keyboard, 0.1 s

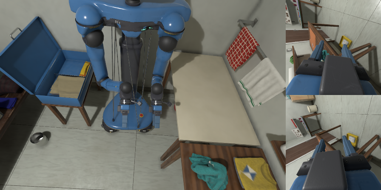R -28 809 350, 2 57 -82, -2 82 57, 58. L 163 809 355, 2 57 -82, -2 82 57, 60. Base. Camera 1215, 8 81 58, 99 -10 0

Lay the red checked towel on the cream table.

B -2 3 3.5
